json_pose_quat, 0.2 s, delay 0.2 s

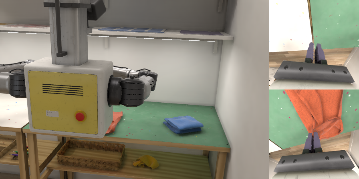R 487 52 947, 0 0 -100, -17 -99 0, 3. L 471 424 939, 0 0 -100, -26 -96 0, 8. Base. Camera -984 -388 1456, 95 13 -29, 14 -99 3
{"right": {"position": [0.487, 0.052, 0.947], "rotation": [0.002, 0.996, -0.086, 0.000], "gripper": 0.003}, "left": {"position": [0.471, 0.424, 0.939], "rotation": [0.001, -0.991, 0.133, 0.000], "gripper": 0.008}, "base": [0.000, 0.000, 0.000]}

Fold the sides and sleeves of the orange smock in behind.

{"right": {"position": [0.460, 0.112, 0.902], "rotation": [-0.001, 1.000, -0.030, 0.001], "gripper": 0.000}, "left": {"position": [0.470, 0.424, 0.939], "gripper": 0.009}}
